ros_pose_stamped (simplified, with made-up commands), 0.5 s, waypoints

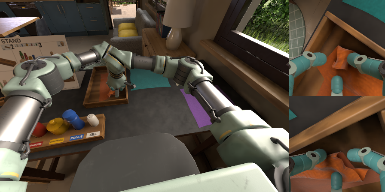R 555 68 33, 24 16 -96, -48 88 3, 36, tips 0 -26 146, 22 13 146, -23 13 147. L 765 66 36, 56 -8 -83, -43 -88 -20, 36, tips 0 26 147, 22 -13 146, -23 -13 146. Base. Head -10 48. Camera 105 -13 472, 65 -12 -75, -17 -98 0
right_pose: {position: {x: 0.5553, y: 0.0677, z: 0.0328}, orientation: {x: -0.240, y: 0.959, z: 0.051, w: 0.140}}
right_gripper: {position: 0.0358}
right_thumb: {thumb_x: 0.0000, thumb_y: -0.0257, thumb_z: 0.1464}
right_index: {index_x: 0.0224, index_y: 0.0128, index_z: 0.1464}
right_middle: {middle_x: -0.0228, middle_y: 0.0127, middle_z: 0.1465}
left_pose: {position: {x: 0.7646, y: 0.0656, z: 0.0356}, orientation: {x: -0.925, y: 0.241, z: -0.292, w: 0.032}}
left_gripper: {position: 0.0355}
left_thumb: {thumb_x: 0.0000, thumb_y: 0.0256, thumb_z: 0.1468}
left_index: {index_x: 0.0223, index_y: -0.0128, index_z: 0.1464}
left_middle: {middle_x: -0.0226, middle_y: -0.0129, middle_z: 0.1465}
base: {forward: 0.0000, left: 0.0000, turn_left: 0.000}
head: {pan: -0.174, tilt: 0.839}

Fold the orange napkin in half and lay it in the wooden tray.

right_pose: {position: {x: 0.5322, y: 0.0422, z: 0.1588}, orientation: {x: -0.246, y: 0.962, z: 0.057, w: 0.107}}
right_gripper: {position: 0.0362}
right_thumb: {thumb_x: 0.0000, thumb_y: -0.0258, thumb_z: 0.1464}
right_index: {index_x: 0.0231, index_y: 0.0131, index_z: 0.1465}
right_middle: {middle_x: -0.0229, middle_y: 0.0129, middle_z: 0.1465}
left_pose: {position: {x: 0.7239, y: 0.0947, z: 0.1598}, orientation: {x: -0.943, y: 0.246, z: -0.222, w: 0.012}}
left_gripper: {position: 0.0356}
left_thumb: {thumb_x: 0.0000, thumb_y: 0.0262, thumb_z: 0.1472}
left_index: {index_x: 0.0230, index_y: -0.0133, index_z: 0.1469}
left_middle: {middle_x: -0.0230, middle_y: -0.0136, middle_z: 0.1462}
base: {forward: 0.0000, left: 0.0001, turn_left: 0.000}
head: {pan: -0.176, tilt: 0.839}
